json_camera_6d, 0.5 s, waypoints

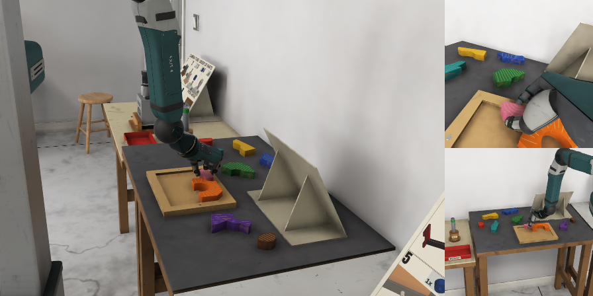R -50 71 1244, -13 65 75, 98 -3 19, 14, tips 15 27 125, 15 66 125, 7 45 62. Base. Camera 557, 4 -93 -36
{"arm": {"position": [-0.050, 0.071, 1.244], "rotation": [-0.142, -0.760, 0.635, 0.982, -0.027, 0.187], "gripper": 0.014, "thumb": [0.015, 0.027, 0.125], "index": [0.015, 0.066, 0.125], "middle": [0.007, 0.045, 0.062]}, "base": [0.000, 0.000, 0.000]}

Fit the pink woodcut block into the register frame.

{"arm": {"position": [-0.046, 0.079, 1.240], "rotation": [-0.136, -0.757, 0.639, 0.983, -0.024, 0.181], "gripper": 0.000, "thumb": [0.017, 0.039, 0.122], "index": [0.017, 0.052, 0.122], "middle": [0.007, 0.045, 0.063]}, "base": [0.000, 0.000, 0.000]}
